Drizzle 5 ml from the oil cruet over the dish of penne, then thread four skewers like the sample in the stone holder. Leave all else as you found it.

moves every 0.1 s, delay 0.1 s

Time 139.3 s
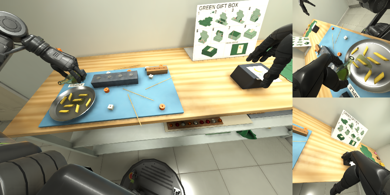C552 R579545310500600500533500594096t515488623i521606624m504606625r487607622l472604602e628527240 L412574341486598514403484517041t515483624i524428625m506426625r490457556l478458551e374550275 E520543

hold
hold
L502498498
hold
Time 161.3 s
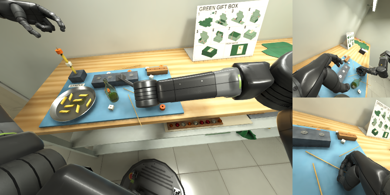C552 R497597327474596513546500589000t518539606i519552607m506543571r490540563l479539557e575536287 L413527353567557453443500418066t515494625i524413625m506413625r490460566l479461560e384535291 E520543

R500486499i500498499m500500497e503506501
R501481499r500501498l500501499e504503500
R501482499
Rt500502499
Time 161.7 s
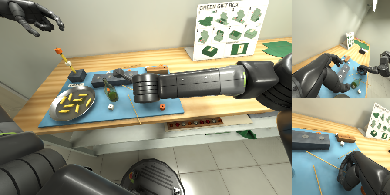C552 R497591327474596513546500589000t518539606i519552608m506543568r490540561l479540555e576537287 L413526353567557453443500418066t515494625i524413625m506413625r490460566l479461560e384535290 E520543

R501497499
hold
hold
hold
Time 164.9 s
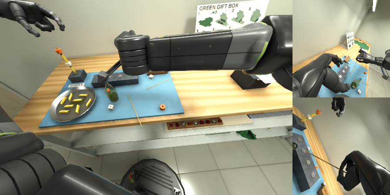C552 R483552350510575566442450565000t518539606i519552608m506543568r490541560l479540555e570520283 L413526353567557453443500418066t515494625i524413625m506413625r490460566l479461560e384535290 E520543

R498496503509487489500e505506501
R498496503509487489500e508511502
R498496503509487489500e507510502
R498496504509487489500e504500499
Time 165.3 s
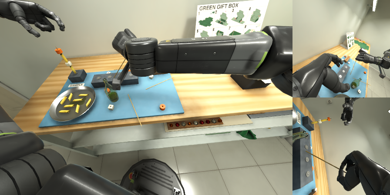C552 R482551352508564577424454546000t518539606i519552608m506543568r490541560l479540555e573524284 L413526353567557453443500418066t515494625i524413625m506413625r490460566l479461560e384535291 E520543

R498497503509487489500
R498495503509487489500
R499496503509488489500
R499495504509487489500
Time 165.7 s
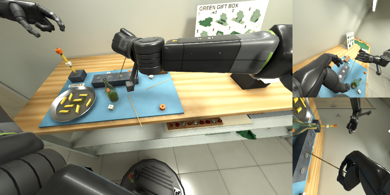C552 R480549354502552585410463525000t518539606i519552608m506543568r490541560l479540555e576523283 L413526353567557453443500418066t515494625i524413625m506413625r490460566l479461560e384535290 E520543

R499496504508487489500
R499496504508487489500
R498496504509487489500
R498495504509487489500
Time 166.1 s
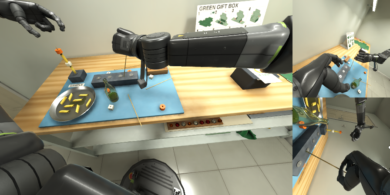C552 R479548357493541591403477504000t518539606i519552608m506543568r490541560l479540555e577520281 L413526353567557453443500418066t515494625i524413625m506413625r490460566l479461560e384535290 E520543

R499495504509487489500
R499495505509487489500
R499495505508488489500
R498496504507489490500
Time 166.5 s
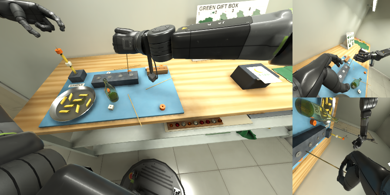C552 R478546360482531593402493483000t518539606i519552608m506543568r490541560l479540555e576515280 L413526353567557453443500418066t515494625i524413625m506413625r490460566l479461560e384535290 E520543

R498504502505492493500
R500511501503495496500
R501510500
hold
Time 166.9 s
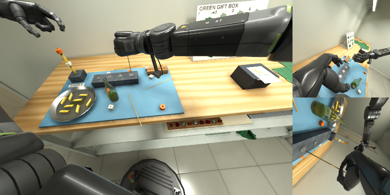C552 R477548361475527593404504473000t518539606i519552608m506543568r490541560l479540555e574514279 L413526353567557453443500418066t515494625i524413625m506413625r490460566l479461560e384535290 E520543

hold
hold
hold
R500500498501500501500
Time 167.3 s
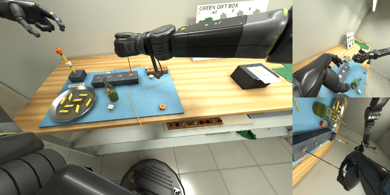C552 R477549361475527593404504473000t518539606i519552608m506543568r490541560l479540555e574515280 L413526353567557453443500418066t515494625i524413625m506413625r490460566l479461560e384535290 E520543

R499502498
R500503498
R500502498
R500503498
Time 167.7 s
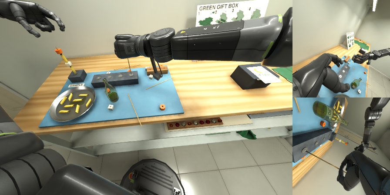C552 R476550361475526593404503473000t518539606i519552608m506543568r490541560l479540555e575517281 L413526353567557453443500418066t515494625i524413625m506413625r490460566l479461560e384535290 E520543

R500505498
R501507498
R501508498
R501510499
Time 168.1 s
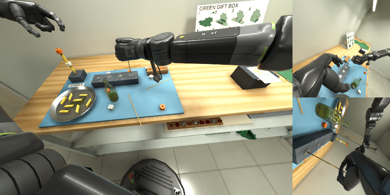C552 R476553361475526593404503473000t518539606i519552608m506543568r490541560l479540555e576519282 L413526353567557453443500418066t515494625i524413625m506413625r490460566l479461560e384535290 E520543

R501512499t499501500i501497499
R501512499
R500510498
R500506498
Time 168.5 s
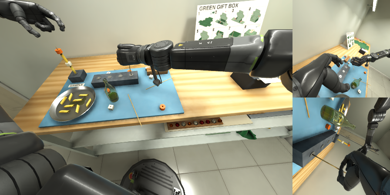C552 R476558361475526593404503473000t517538607i520551608m506543568r490541560l479540555e577524283 L413526353567557453443500418066t515494625i524413625m506413625r490460566l479461560e384535290 E520543

hold
hold
hold
Li500499500m500501500
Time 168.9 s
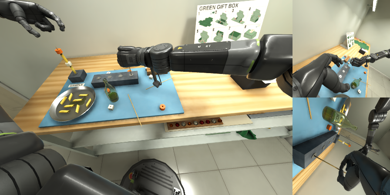C552 R476559360475526593404503473000t517538607i520551608m506543568r490541560l479540555e577526284 L413526353567557453443500418066t515494625i524413625m506413625r490460566l479461560e384535290 E520543

R501499499 Lt500504500i498494501m499512496
Rt501503498i500498498 Lt500511500i495488500m498534479
Lt500515499i494487499m499539462
Lt500514499i494488498m501528459
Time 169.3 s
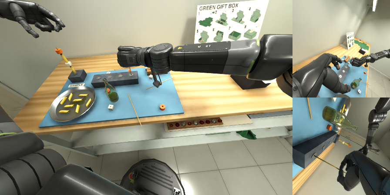C552 R476559361475526593404503473000t517538606i520552608m506543568r490541560l479540555e577526284 L413526353567557453443500418066t515501625i520404626m504438613r490460566l479461560e384535290 E520543

hold
Lt500503499i498497499
Lm501501494
hold
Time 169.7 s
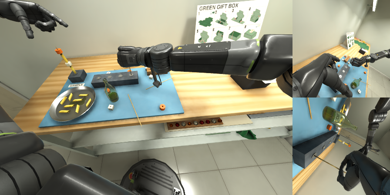C552 R476559361475526593404503473000t517538606i519552608m506543568r490541560l479540555e577526284 L413526353567557453443500418071t515512623i516395624m506457578r490460566l479461560e384535290 E520543

Lm500500497
hold
hold
hold
